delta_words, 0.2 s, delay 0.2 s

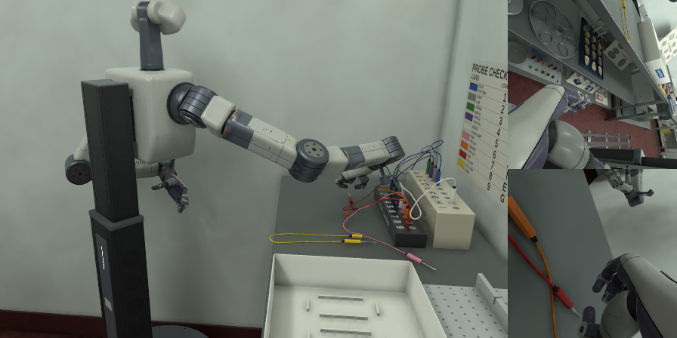R 345 540 1444, 8 83 55, -99 0 14, 11, tips 17 29 107, 17 66 108, 7 43 74, -10 40 66, -21 39 60. L -299 576 1449, -24 3 -97, -87 -46 20, 96, tips 15 12 123, 21 -106 124, 4 -106 125, -13 -107 122, -28 -104 102. Base. Camera 591, 0 31 95, 100 -1 0

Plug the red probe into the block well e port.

R down 7 away 2 tipaway 0 open 1t500500500i500501500m500500500r500500500l501500499 L right 0 B500500500
